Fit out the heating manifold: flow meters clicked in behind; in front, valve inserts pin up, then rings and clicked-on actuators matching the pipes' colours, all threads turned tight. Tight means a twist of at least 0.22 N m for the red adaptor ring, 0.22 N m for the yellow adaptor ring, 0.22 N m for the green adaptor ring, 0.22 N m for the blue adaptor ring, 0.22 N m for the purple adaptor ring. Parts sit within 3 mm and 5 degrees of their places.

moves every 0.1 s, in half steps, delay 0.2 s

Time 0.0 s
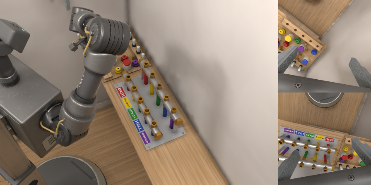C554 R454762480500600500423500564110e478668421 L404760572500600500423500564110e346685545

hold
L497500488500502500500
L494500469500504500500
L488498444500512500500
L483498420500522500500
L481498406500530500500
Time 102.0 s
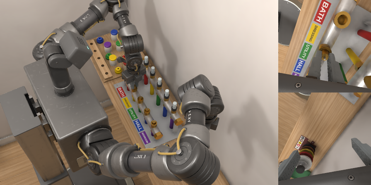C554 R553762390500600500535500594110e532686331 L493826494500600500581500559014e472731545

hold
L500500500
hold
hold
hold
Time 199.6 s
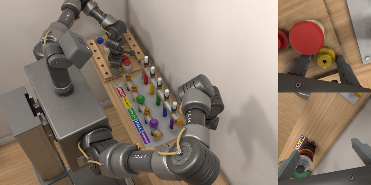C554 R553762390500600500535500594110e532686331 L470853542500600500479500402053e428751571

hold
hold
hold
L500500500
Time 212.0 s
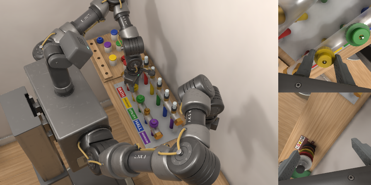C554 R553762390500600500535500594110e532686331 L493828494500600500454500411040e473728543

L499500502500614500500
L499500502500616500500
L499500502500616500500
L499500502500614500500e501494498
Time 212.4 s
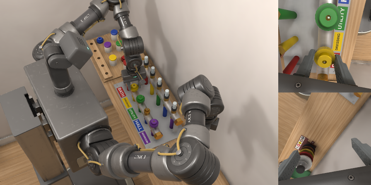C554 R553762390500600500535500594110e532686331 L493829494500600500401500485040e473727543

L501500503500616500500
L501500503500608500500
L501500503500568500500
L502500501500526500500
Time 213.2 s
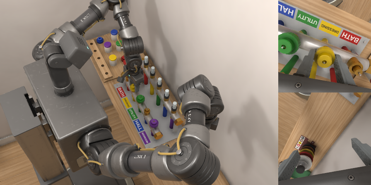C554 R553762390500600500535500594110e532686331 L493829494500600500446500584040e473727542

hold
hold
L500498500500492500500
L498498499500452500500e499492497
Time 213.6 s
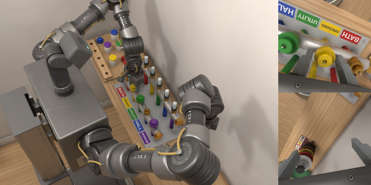C554 R553762390500600500535500594110e532686331 L493829494500600500446500584049e473727543

L498500499500410500500
L500500500500390500500
L500500500500386500500
L499500502500386500500e499500502
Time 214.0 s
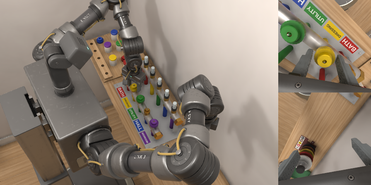C554 R553762390500600500535500594110e532686331 L493829494500600500416500553049e473726542

L500500500500384500500
L500500500500386500500
L500500500500384500500
L500500500500386500500e499500502
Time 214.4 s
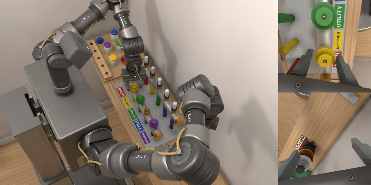C554 R553762390500600500535500594110e532686331 L493829495500600500404500473049e473727543

L500500500500386500500
L500500500500386500500
L498500499500384500500
L500500500500384500500e499500502
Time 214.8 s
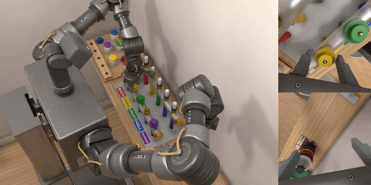C554 R553762390500600500535500594110e532686331 L493829495500600500446500416049e473728543

L500500500500386500500
L500498500500386500500
L500500500500384500500
L500500500500384500500e500500500
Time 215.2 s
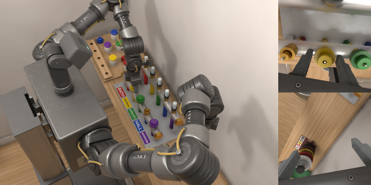C554 R553762390500600500535500594110e532686331 L493829495500600500536500407049e473729543

L499500502500384500500
L498500499500384500500
L498500499500386500500
L500500500500384500500e502502501
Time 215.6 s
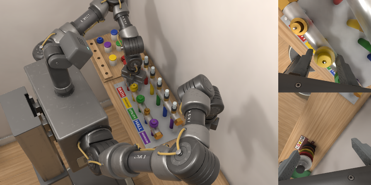C554 R553762390500600500535500594110e532686331 L493828495500600500594500465049e473730544

L500500500500394500481
L500500500500430500500
hold
hold
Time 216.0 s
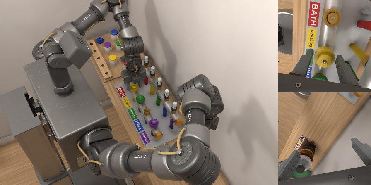C554 R553762390500600500535500594110e532686331 L493829495500600500591500541049e473731544

L500498500500508500500
L500498500500546500500
L500498500500588500500e499492497
L500498500500610500500
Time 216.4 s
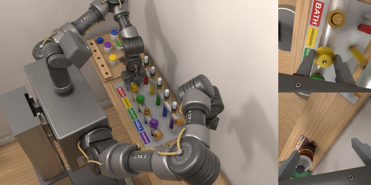C554 R553762390500600500535500594110e532686331 L493829495500600500592500540041e473731544

L500498500500614500500
L500498500500616500500e501494498
L500498500500618500500
L500498500500616500500
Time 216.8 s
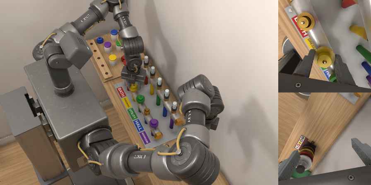C554 R553762390500600500535500594110e532686331 L493829495500600500593500464041e473730544

L500498500500616500500e500492496
L500498500500616500500
L500498500500616500500
L500498500500614500500
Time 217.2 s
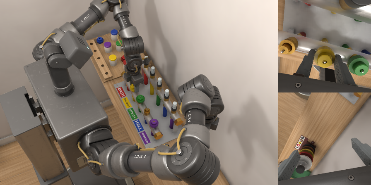C554 R553762390500600500535500594110e532686331 L493829494500600500535500406041e473729544

L500498500500616500500e502492496
L500498500500616500500
L500498500501616498500
L500498500501614498500e501494498
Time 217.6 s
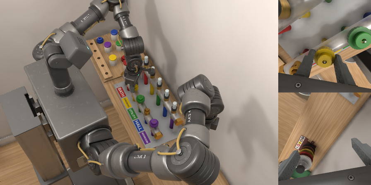C554 R553762390500600500535500594110e532686331 L493829494500600500454500411041e473729543

L500498500500616500500
L500498500500618500500
L500498500500614500500e499490497
L500498500500614500500
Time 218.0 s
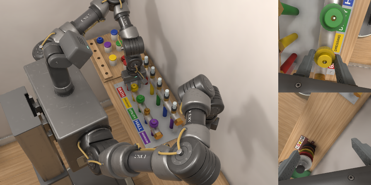C554 R553762390500600500535500594110e532686331 L493829494499600500403500475041e474728543

L500498500500616500500
L500498500498614499500
L500498500498606499500e498492499
L500498500500570500500
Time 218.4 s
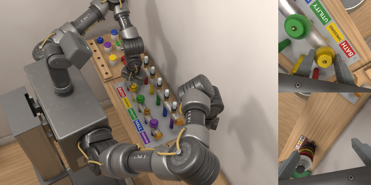C554 R553762390500600500535500594110e532686331 L493829494500600500417499555041e474727542

hold
hold
hold
hold
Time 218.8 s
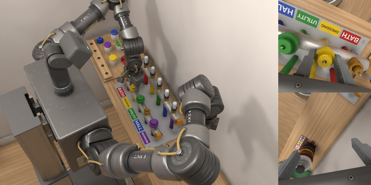C554 R553762390500600500535500594110e532686331 L493829494499600500445499584041e474726542

hold
hold
L502496501
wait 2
L502496501498500499510
L502496501498500499508
hold
L500498500
L498500499500476500500
L498500499500432500500
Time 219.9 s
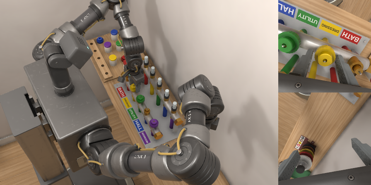C554 R553762390500600500535500594110e532686331 L493828495500600500445500584049e473726542

L500500500500400500500
L499502502500388500500e499502502
L500500500500384500500
L498500499500386500500
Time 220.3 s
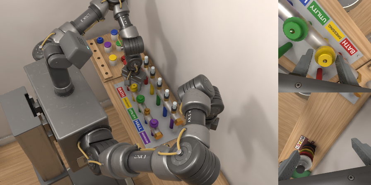C554 R553762390500600500535500594110e532686331 L493828494500600500416500555049e473727543

L498500499500386500500
L500500500500386500500e499502502
L500500500500384500500
L500500500500384500500
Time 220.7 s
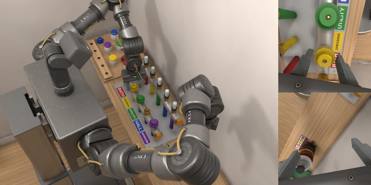C554 R553762390500600500535500594110e532686331 L493829494500600500406500465049e473728543

L500500500500386500500e499500502
L500500500500386500500
L500498500500386500500
L500500500500386500500
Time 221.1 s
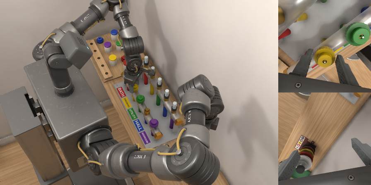C554 R553762390500600500535500594110e532686331 L493829495500600500463500407049e473728543

L500500500500386500500e499500502
L500500500500386500500
L500500500500388500500
L500500500500386500500
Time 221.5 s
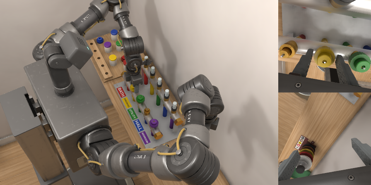C554 R553762390500600500535500594110e532686331 L493829495500600500544500410049e473729544

L499500502500384500500e499502502
L497500501500384500500
L498500499500386500500
L500500500500386500500e500502500
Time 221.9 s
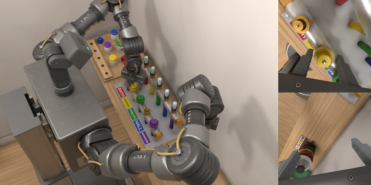C554 R553762390500600500535500594110e532686331 L493829495500600500596500472049e473730544

L500500500500386500500
L500498500500386500500
L500500500500412500482
L500500500500456500500
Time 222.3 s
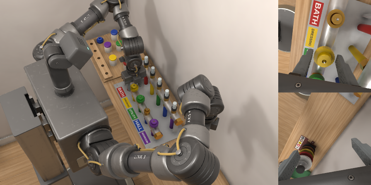C554 R553762390500600500535500594110e532686331 L493829495500600500590500543049e473731544

hold
hold
L500498500500500500500
hold
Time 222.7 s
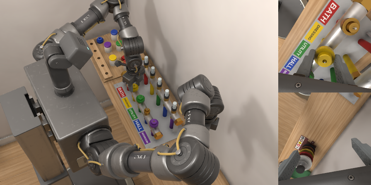C554 R553762390500600500535500594110e532686331 L493829494500600500566500575040e473732545

L500500500500526500500e501490498
L500500500500570500500
L500500500500602500500
L500500500500612500500
L500500500500614500500e501494498
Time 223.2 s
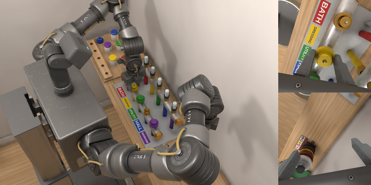C554 R553762390500600500535500594110e532686331 L493829494500600500587500550040e473731544

L500500500500616500500
L500500500500614500500
L500500500500614500500
L500500500500614500500e501494498
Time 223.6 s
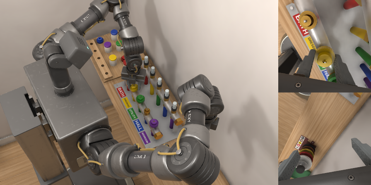C554 R553762390500600500535500594110e532686331 L493829494500600500595500469040e473730544

L500500500500616500500
L500500500500616500500
L500500500500614500500e499490497
L500500500500614500500
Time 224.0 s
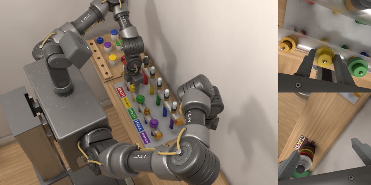C554 R553762390500600500535500594110e532686331 L493829494500600500551500414040e473730544

L500500500500614500500
L500500500500614500500
L500500500500614500500e501492498
L500500500500614500500
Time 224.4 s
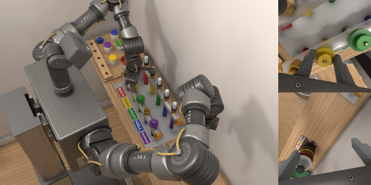C554 R553762390500600500535500594110e532686331 L493829494500600500461500408040e473729543

L500500500500614500500
L500500500500614500500
L500500500500614500500e501492498
L500500500500606500500
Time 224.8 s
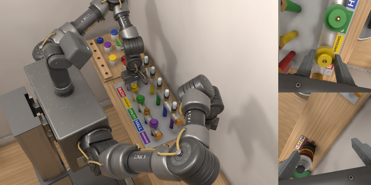C554 R553762390500600500535500594110e532686331 L493829494499600500405500467040e473728543

L500500500500594500500
L500500500500576500500
L500500500500560500500
L500500500500540500500
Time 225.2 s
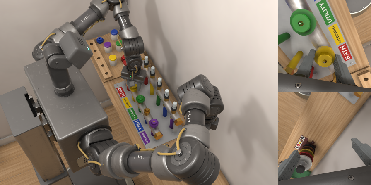C554 R553762390500600500535500594110e532686331 L493829494499600500405499531040e474727542

L500500500500522500500
hold
hold
hold
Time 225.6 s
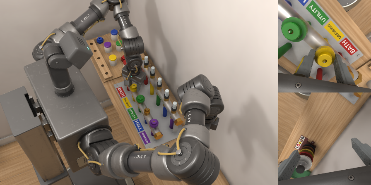C554 R553762390500600500535500594110e532686331 L493829495500600500417499556040e473727542

hold
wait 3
L500502500498504499513
hold
L500500500500502500500
